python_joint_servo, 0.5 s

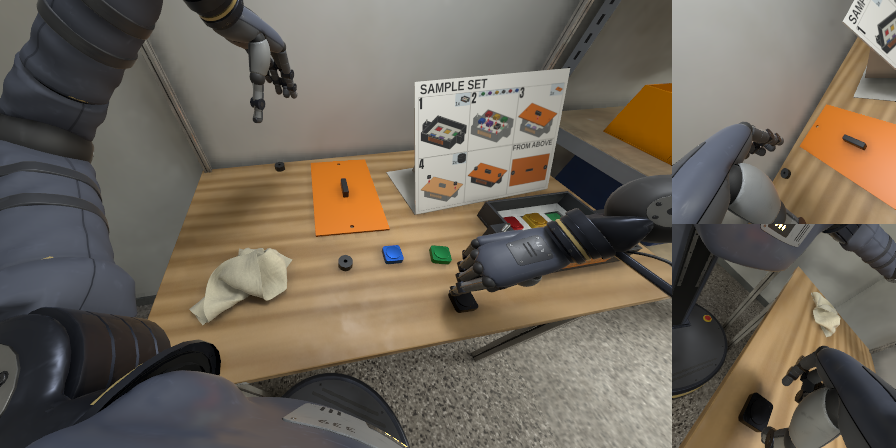R joints 102 61 -96 124 126 -64 -64, 367 -138 61, 12 8 -99, -46 89 2, 35, tips 15 13 125, 15 81 125, 7 44 74, -10 41 66, -21 39 60. L joints 103 58 -59 108 81 -104 46, 494 278 266, 0 0 -100, -100 0 0, 96, tips 15 12 123, 21 -106 124, 4 -106 125, -13 -107 122, -28 -104 102. Torso joints 566. Base. Head 20 49. Camera 124 27 425, 62 23 -75, 34 -94 0
right.servo_j([1.772, 1.072, -1.674, 2.162, 2.202, -1.115, -1.126])
right.gripper.move(0.035)
right.move_thumb(0.015, 0.013, 0.125)
right.move_index(0.015, 0.081, 0.125)
right.move_middle(0.007, 0.044, 0.074)
right.move_ring(-0.010, 0.041, 0.066)
right.move_little(-0.021, 0.039, 0.060)
left.servo_j([1.806, 1.013, -1.033, 1.888, 1.420, -1.809, 0.800])
left.gripper.move(0.096)
left.move_thumb(0.015, 0.012, 0.123)
left.move_index(0.021, -0.106, 0.124)
left.move_middle(0.004, -0.106, 0.125)
left.move_ring(-0.013, -0.107, 0.122)
left.move_little(-0.028, -0.104, 0.102)
torso.move(0.566)
base.move(0.000, 0.000, 0.000)
head.move(0.350, 0.848)

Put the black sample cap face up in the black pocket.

right.servo_j([1.754, 1.082, -1.680, 2.166, 2.189, -1.106, -1.138])
right.gripper.move(0.029)
right.move_thumb(0.015, 0.019, 0.125)
right.move_index(0.015, 0.076, 0.125)
right.move_middle(0.007, 0.044, 0.073)
right.move_little(-0.021, 0.039, 0.059)
